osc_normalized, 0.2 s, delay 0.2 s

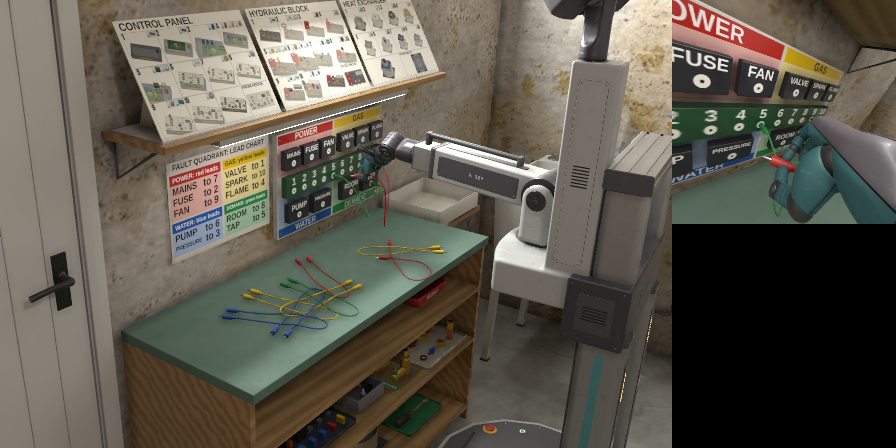R 725 -147 262, 42 4 -91, 54 -82 21, 0, tips 19 36 104, 19 58 104, 7 33 70, -8 29 64, -17 31 57. Base. Camera -435 1900 1027, 48 -79 -37, -85 -53 2

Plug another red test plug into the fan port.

[0.081, -0.040, 0.081, -0.035, -0.050, -0.223, 1.00, 0.000, 0.000, 0.000, 0.000, 0.000, 0.000, 0.000, 0.000, 0.000, 0.000, 0.000, 0.000, 0.000, 0.000, 0.000, 0.000, 0.000, 0.000]
